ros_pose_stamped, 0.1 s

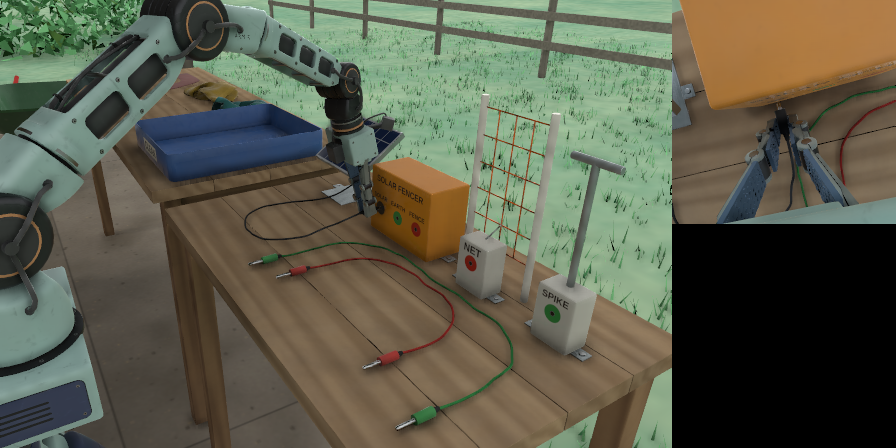R 691 226 935, 25 0 -97, 0 -100 0, 13. Base. Camera 90 -678 1415, 45 78 -44, 86 -50 0
pose: {position: {x: 0.6913, y: 0.2258, z: 0.9352}, orientation: {x: 0.992, y: 0.002, z: 0.127, w: 0.001}}
gripper: {position: 0.0135}
base: {forward: 0.0000, left: 0.0000, turn_left: 0.000}

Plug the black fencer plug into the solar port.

pose: {position: {x: 0.6972, y: 0.2259, z: 0.9352}, orientation: {x: 0.992, y: 0.002, z: 0.128, w: 0.000}}
gripper: {position: 0.0004}
base: {forward: 0.0000, left: 0.0002, turn_left: 0.000}
